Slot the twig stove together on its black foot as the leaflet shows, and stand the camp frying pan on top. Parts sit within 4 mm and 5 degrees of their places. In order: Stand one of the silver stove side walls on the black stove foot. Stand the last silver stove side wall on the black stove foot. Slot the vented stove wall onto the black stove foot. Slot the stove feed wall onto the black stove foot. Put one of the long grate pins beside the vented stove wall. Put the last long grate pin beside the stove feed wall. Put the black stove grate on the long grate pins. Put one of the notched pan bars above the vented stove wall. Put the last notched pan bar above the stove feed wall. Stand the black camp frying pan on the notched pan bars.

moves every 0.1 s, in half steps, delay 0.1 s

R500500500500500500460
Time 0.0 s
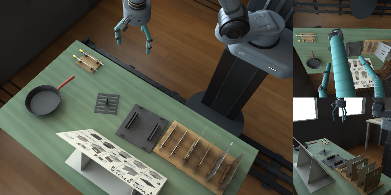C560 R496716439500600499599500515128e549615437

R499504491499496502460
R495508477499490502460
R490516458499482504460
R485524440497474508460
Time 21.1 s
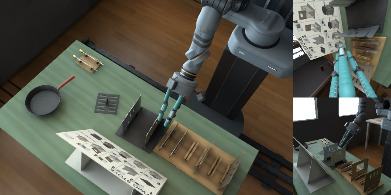C560 R529748364465573441489559580032e558637417

R587498446499504502500
R589500447
R592500446498502499500
R590500445498502499500
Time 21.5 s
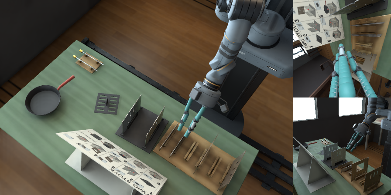C560 R549747352463572442490560580032e575635406

R589500447499502502500
R591500448499502502500
R592500446
R589498447500504500500
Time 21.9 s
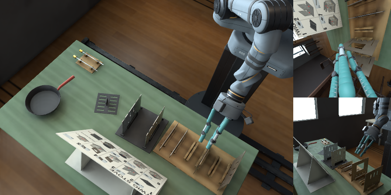C560 R569747341461571441491560579032e593636397

R589498447e566512477
R589500447497502501500e564516476
R585502452497502501500
R576504455
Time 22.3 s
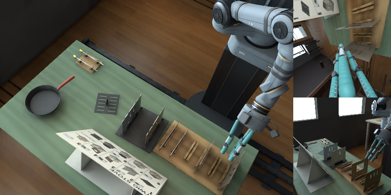C560 R589747329460571442492561579032e608638390

R557510465500502500500
R530520481
R512520491
R503516499
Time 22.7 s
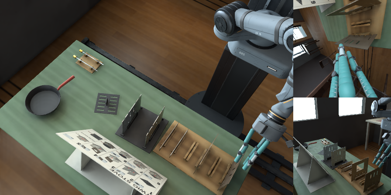C560 R599750323458571443493560579032e617642384

hold
R500502500
hold
hold
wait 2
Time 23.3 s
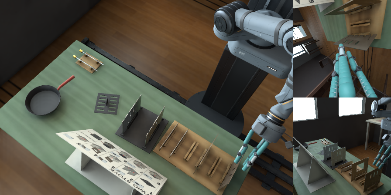C560 R599752323459570442493561579032e618644383

hold
R497502501
hold
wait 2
R493510495499500502500
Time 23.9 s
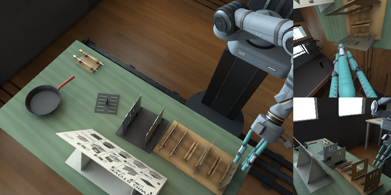C560 R599752323459570442493561579032e617644384

R487522489
R489536490499502502500
R495544496500502500468
R500540500
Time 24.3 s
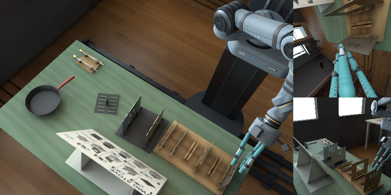C560 R597757321458570442493561579032e617649381

R500530500
R500516500
hold
hold
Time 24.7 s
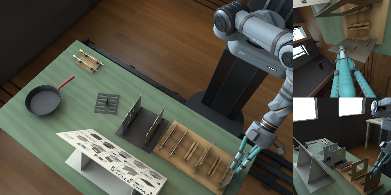C560 R597763321457570442493561579011e618655379

hold
hold
hold
R500484500
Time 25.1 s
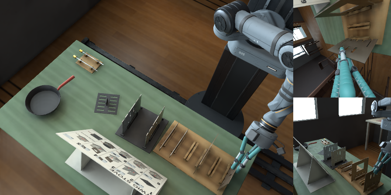C560 R597763321458570442493561579007e618655379

R500466500
R500448500
R502434501499500502500
R499416502
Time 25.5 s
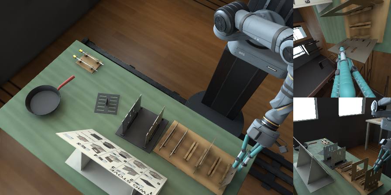C560 R597757321458570442493561579007e617649381

R497402501
R490394505500504500500
R477396511497510501500
R450416520497522501500
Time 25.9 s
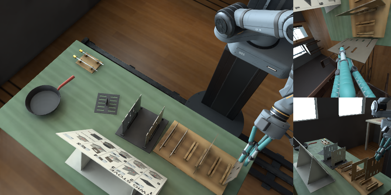C560 R596737322458571443494560580007e613632387

R425440531499532502500e468470525
R413466535499536502500
R409486540497538501500
R409494542497538501500
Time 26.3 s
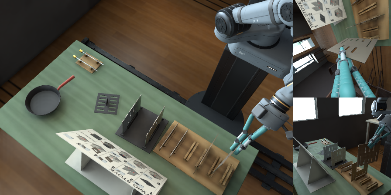C560 R582723328446570453510561579007e605623393

R409496540499538502500
R409496540499538502500
R411494540499538502500
R411494540499538502500
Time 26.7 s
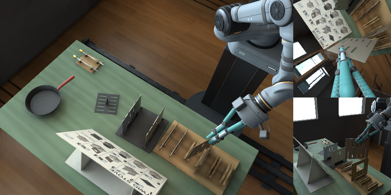C560 R561722336435569470532562572007e598623392

R411494540500538500500
R411494540500536500500e455512495
R413494541499536502500
R412494543497538501500
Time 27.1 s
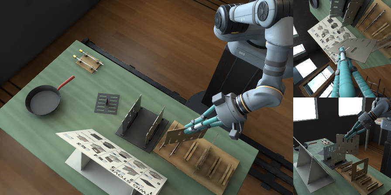C560 R541721345429570490552561560007e589624390

R413494541497536501500
R414494539499536502500
R414494539499538502500
R414494539499538502500
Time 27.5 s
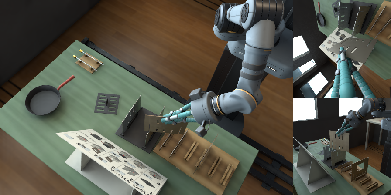C560 R522720354429570510567562542007e578626388

R416494540499536502500e445526493
R420494539499532502500
R428498536499528504500
R452512521499520504500
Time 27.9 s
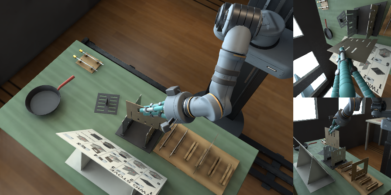C560 R503720363435570530576561522007e566631385

R476522508499510502500
R493518502
R500508500
R502502501500500500500
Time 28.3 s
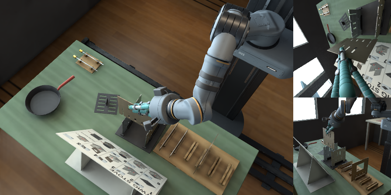C560 R495724366438569536577562513007e560636382

hold
hold
hold
R502498501
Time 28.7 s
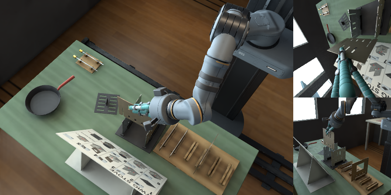C560 R495724366438569536577562513007e560636382

hold
R503504499
R502514494
R503526492
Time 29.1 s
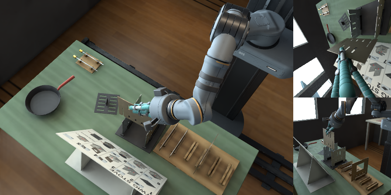C560 R496725366438569536577562513007e560636382

R502534494
R501544498
R500558500
R500564500
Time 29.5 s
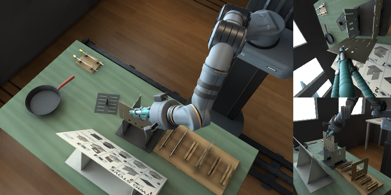C560 R496733365438569537577562513007e559641378

R501556498e492546487
R503546499501500498500
R502540501
R500544500
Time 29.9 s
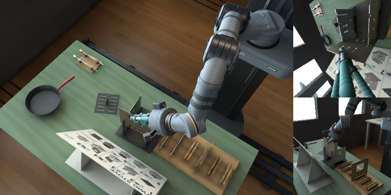C560 R496746365438569537577562513007e557651375

R500554500
R500558500
R500554500
R502542501
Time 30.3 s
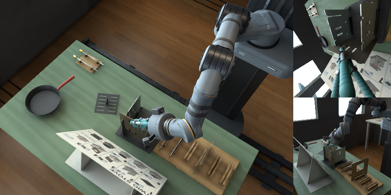C560 R496757365438569537577562513007e555659371

R502528501
R502516501
hold
hold
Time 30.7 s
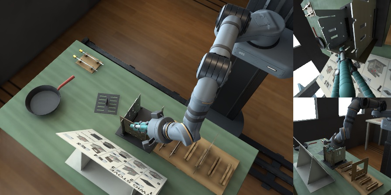C560 R495765365438569537577562513007e555665370

R500500500500500500515
hold
hold
hold
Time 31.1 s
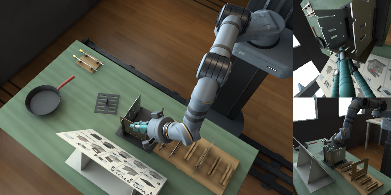C560 R496765365438569537577562513015e555665370

R500498500500500500510
R500484500
R502462501
R510436497500496500500e514444520
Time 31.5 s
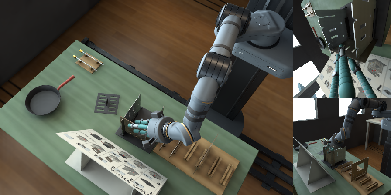C560 R495763365438569537577562513032e555664370

R521420495500488500500e525432526
R540436489500478500500e539438529
R557464482501468498500
R565486479501464498500
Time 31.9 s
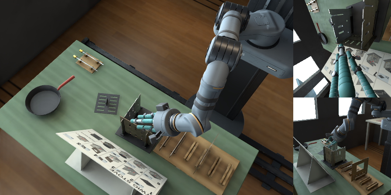C560 R500749363435570530576562520032e560650376

R566498477501464498500
R565500479501464498500
R565500479501464498500
R567500479501464498500
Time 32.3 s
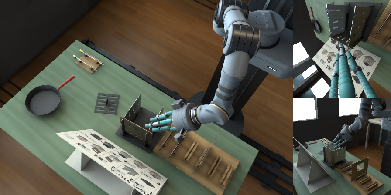C560 R515747359430570510567561541032e572643380

R568500477501464498500
R566500477501464498500
R565500479501464498500
R567500479499462497500e536490530
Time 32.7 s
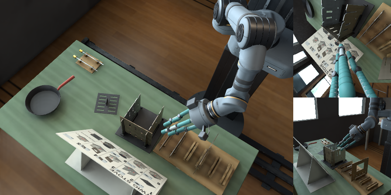C560 R530747354430571490553561559032e582640385

R567500479499462497500e533492533
R567500479499464497500e530492528
R568500477501464498500e529490527
R568500477501462498500
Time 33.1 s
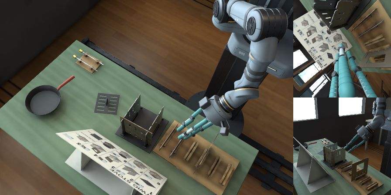C560 R545747349436571470535561571032e589638391

R567500479501462498500
R569498480499464497500
R568498477499464497500
R564502481501464498500
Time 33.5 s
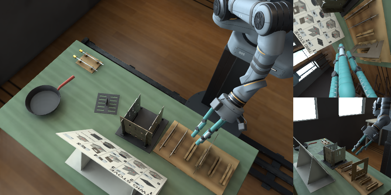C560 R560747345448572454514561578032e595637396

R557506484501468498500
R538516488499478497500e506508489
R520524492499488497500
R508522494
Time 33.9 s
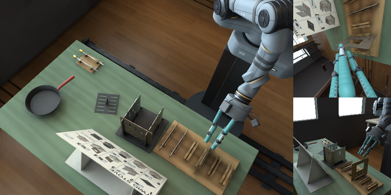C560 R572748342460572443497561579032e598637397

R503514499
R499504502500500500500
hold
hold
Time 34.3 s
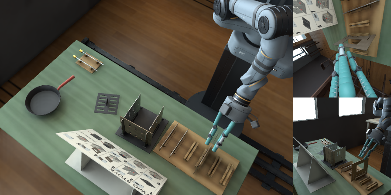C560 R573751341462572442495561579032e598640395

hold
R494512494
R489526490
R491538490
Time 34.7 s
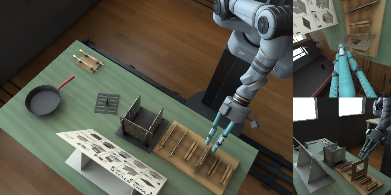C560 R573752341462572442496561579032e598641394

R496546494500500500468
R500542500
R502530501
R500516500
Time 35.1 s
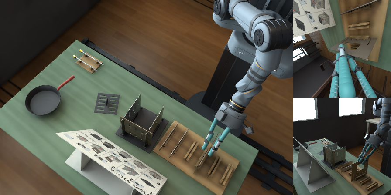C560 R571762339461572443496561579025e598649390

hold
hold
hold
R502482501
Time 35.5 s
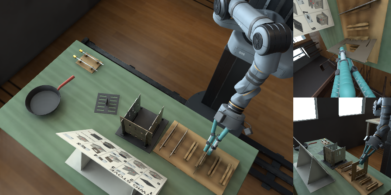C560 R571764339462572442496561579007e598651389

R502460501
R497432501500502500500
R494410504499504502500
R485398512499510502500
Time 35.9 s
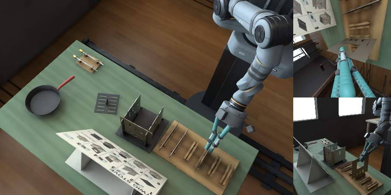C560 R571756339462573443496561579007e597643392

R476398519499516502500
R461412531499526502500
R450428539499534502500
R447450543499538502500
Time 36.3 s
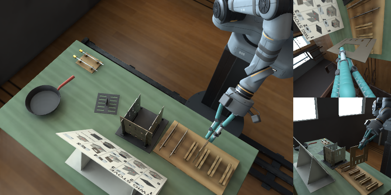C560 R566734344455573448506560580007e594625402

R446470544499538502500
R445480546499538502500
R445482548499538502500
R445484548501538503500
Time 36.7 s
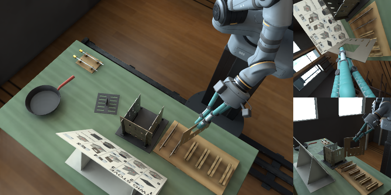C560 R554726353442573463527560575007e592619406

R445484546502538501500
R447486547500538500500
R447484547499538502500
R447484547501538503500
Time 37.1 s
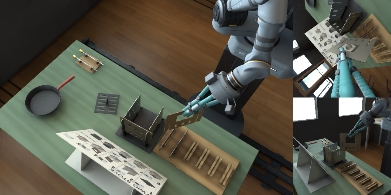C560 R542723363434573482548560565007e587617406

R448484545501538503500
R448484545499538502500e476504502
R450484546499536502500e473506505
R448484550501536503500
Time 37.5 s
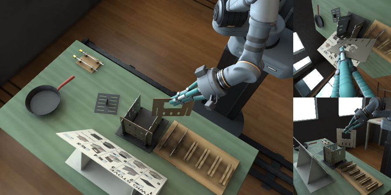C560 R530720373431572502564560548007e582617406

R449482548501536503500
R450484544499536502500
R452488545499536502500
R455504541501534503500
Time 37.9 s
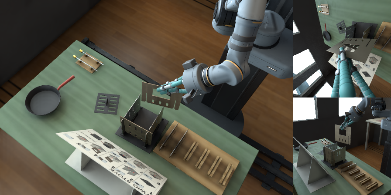C560 R519717384434572521575560529007e575618406

R462522535501528503500
R476532519499516502500
R491530507
R501520503500500500500
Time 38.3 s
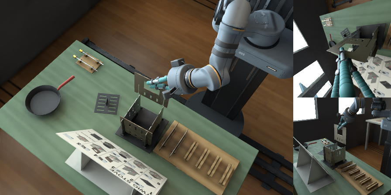C560 R511721391440572535579560513007e568622401

R504510501
R501504498
hold
hold
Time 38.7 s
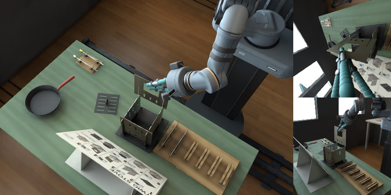C560 R511724391440572535579560513007e567624400

hold
R501510498
R499524496500502500500
R499532496
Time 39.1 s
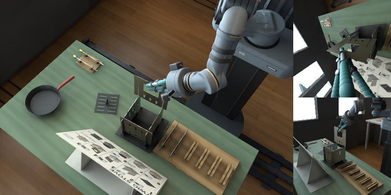C560 R511726391440572535579560513007e567625399

R501540498e494530487
R500552500e492540482
R500562500
R501560498
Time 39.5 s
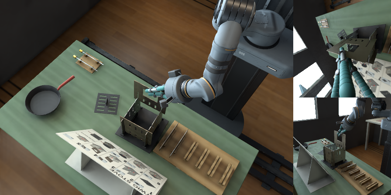C560 R510737391440571536579560512007e565632394

R503552499
R502542501
R502540501
R500548500
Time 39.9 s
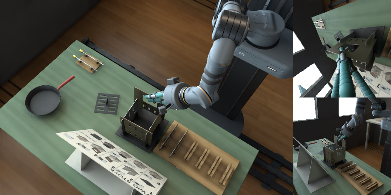C560 R510748391440572536579560512007e563640389

R501558498
R501556498
R501548498
R500534500
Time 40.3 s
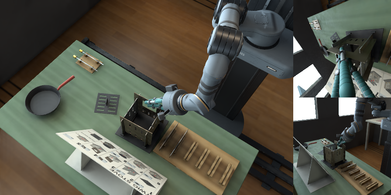C560 R510760391440571536579560512007e561650384

R500522500e498522499
R500510500e501514504
hold
hold
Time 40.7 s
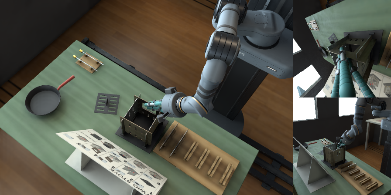C560 R510765391440572536579560512007e560656383

hold
R500502500500500500515
hold
hold
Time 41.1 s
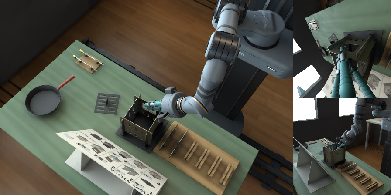C560 R510765391440572536579560512009e561656383

R500500500
hold
hold
R500498500
R500488500
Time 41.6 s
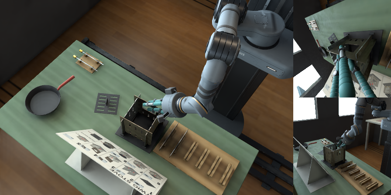C560 R510765391440572536579560512022e561656383

R500476500
R500458500
R500446500
R502442501
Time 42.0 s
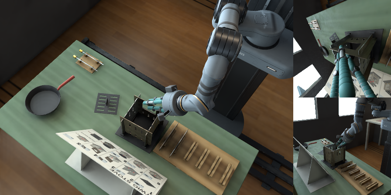C560 R510759391440572535579560512022e561651385

R501444503
R499456502
R498472499
R500488500
